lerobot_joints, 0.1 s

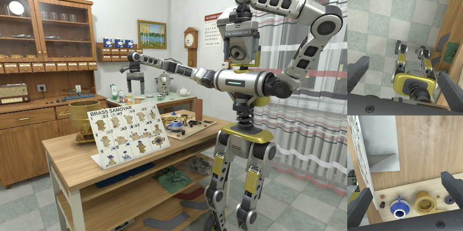R joints 137 73 -125 78 100 -103 -8, 408 -508 326, 0 0 -100, 19 -98 0, 110. L joints 158 33 -112 93 146 -107 57, 307 148 528, 0 0 -100, 0 -100 0, 110. Torso joints 466. Base. Camera 1023 633 524, -60 -75 -27, -78 63 -1
{"right_j1.pos": 136.9, "right_j2.pos": 73.0, "right_j3.pos": -124.7, "right_j4.pos": 78.4, "right_j5.pos": 100.3, "right_j6.pos": -103.0, "right_j7.pos": -8.3, "right_grip.pos": 100, "left_j1.pos": 158.4, "left_j2.pos": 33.3, "left_j3.pos": -111.9, "left_j4.pos": 93.4, "left_j5.pos": 146.3, "left_j6.pos": -106.8, "left_j7.pos": 57.4, "left_grip.pos": 100, "t1.pos": 465.9, "forward.pos": 0.0, "left.pos": 0.0, "turn_left.pos": 0.0}

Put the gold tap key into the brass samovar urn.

{"right_j1.pos": 137.0, "right_j2.pos": 73.0, "right_j3.pos": -124.7, "right_j4.pos": 78.5, "right_j5.pos": 100.3, "right_j6.pos": -103.0, "right_j7.pos": -8.3, "right_grip.pos": 100, "left_j1.pos": 158.4, "left_j2.pos": 33.3, "left_j3.pos": -111.9, "left_j4.pos": 93.5, "left_j5.pos": 146.3, "left_j6.pos": -106.8, "left_j7.pos": 57.5, "left_grip.pos": 100, "t1.pos": 465.9, "forward.pos": -65.1, "left.pos": -0.1, "turn_left.pos": -0.1}
